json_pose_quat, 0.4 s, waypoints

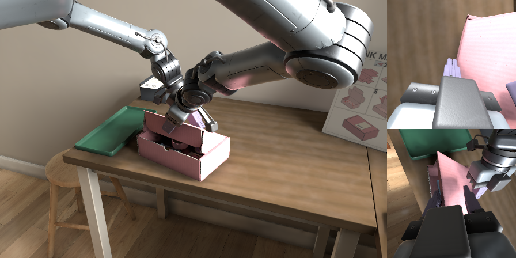R 455 10 854, 31 62 -73, 92 -1 38, 57. L 569 2 788, 11 -51 -85, -99 -4 -11, 0. Base. Camera -210 -527 1289, 72 51 -48, 57 -82 -1
{"right": {"position": [0.455, 0.010, 0.854], "rotation": [0.095, -0.615, -0.696, -0.358], "gripper": 0.057}, "left": {"position": [0.569, 0.002, 0.788], "rotation": [0.148, 0.684, -0.677, 0.228], "gripper": 0.000}, "base": [0.000, 0.000, 0.000]}

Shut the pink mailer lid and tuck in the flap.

{"right": {"position": [0.446, 0.010, 0.829], "rotation": [0.084, -0.610, -0.697, -0.367], "gripper": 0.056}, "left": {"position": [0.566, 0.002, 0.787], "rotation": [0.150, 0.684, -0.677, 0.227], "gripper": 0.005}}
